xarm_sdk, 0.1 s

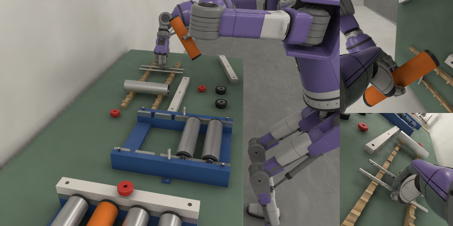R 603 -151 827, 0 0 -100, 1 100 0, 6, tips 15 38 123, 23 58 124, 7 58 124, -10 40 60. L 486 -81 1001, 81 12 -58, 1 98 22, 42, tips 15 -18 125, 21 -75 125, 3 -75 125, -12 -74 121. Base. Camera 303 1131 1345, 18 -84 -51, -98 -21 1
right.set_servo_cartesian([602.8, -151.3, 826.5, -179.8, 0.0, 179.7])
right.set_gripper_position(50)
right.move_thumb(15.3, 37.5, 123.2)
right.move_index(22.7, 58.2, 124.1)
right.move_middle(6.6, 58.1, 123.8)
right.move_ring(-9.9, 40.4, 59.5)
left.set_servo_cartesian([486.2, -81.0, 1000.8, 159.1, 51.9, 162.5])
left.set_gripper_position(369)
left.move_thumb(15.3, -18.0, 124.6)
left.move_index(20.6, -74.6, 125.3)
left.move_middle(3.4, -74.6, 125.4)
left.move_ring(-12.3, -74.3, 121.1)
base.move(0.0, 0.0, 0.0)

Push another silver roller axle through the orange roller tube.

right.set_servo_cartesian([602.6, -150.6, 826.6, -179.8, 0.0, 179.7])
right.set_gripper_position(0)
right.move_thumb(16.1, 49.4, 119.0)
right.move_index(22.3, 54.2, 122.6)
right.move_middle(6.2, 53.6, 122.0)
right.move_ring(-9.9, 41.4, 57.2)
left.set_servo_cartesian([485.8, -80.8, 1001.4, 159.2, 51.9, 162.5])
left.set_gripper_position(235)
left.move_thumb(13.8, -41.0, 119.7)
left.move_index(20.7, -61.7, 122.6)
left.move_middle(3.7, -67.5, 123.4)
left.move_ring(-12.2, -70.9, 120.4)
base.move(0.0, 0.2, 0.0)
